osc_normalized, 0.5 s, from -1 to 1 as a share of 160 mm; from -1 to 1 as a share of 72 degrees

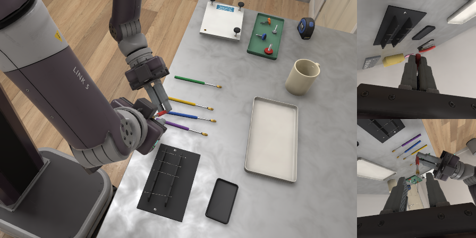R 472 -1 258, -2 71 -71, -96 17 21, 36. L 456 121 138, 70 -48 -52, 71 51 48, 8. Camera 622 -331 762, -16 57 -81, 93 37 8

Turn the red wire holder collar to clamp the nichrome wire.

[0.003, 0.000, 0.001, 0.005, -0.108, 0.109, 0.23, 0.000, 0.000, 0.000, 0.000, 0.000, 0.000, 1.00]
